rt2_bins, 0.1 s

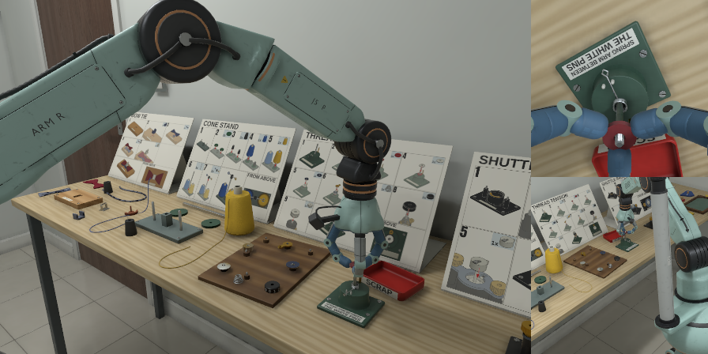R 576 -163 76, -1 0 -100, 74 67 -1, 19, tips 0 -18 131, 15 9 132, -15 9 132. Camera 20 -565 459, 62 74 -28, 76 -65 -2

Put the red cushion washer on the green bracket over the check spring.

0 128 128 123 128 128 128 247 128 128 128 128 128 128 128 128 128
